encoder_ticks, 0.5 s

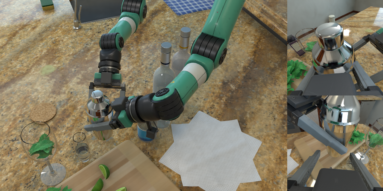R joints -26 15 86 14 -44 -17, 475 77 169, 67 52 -53, 61 -79 0, 80. L joints 9 35 62 -124 83 103, 512 82 209, 32 -78 -53, -92 -38 0, 66. Torso joints 495. Base. Camera 822 541 845, -52 -47 -71, -67 75 0
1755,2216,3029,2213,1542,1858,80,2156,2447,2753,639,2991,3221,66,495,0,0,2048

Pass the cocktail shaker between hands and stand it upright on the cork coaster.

1742,2308,2888,2209,1592,1860,80,2156,2448,2752,640,2992,3221,56,495,0,0,2048
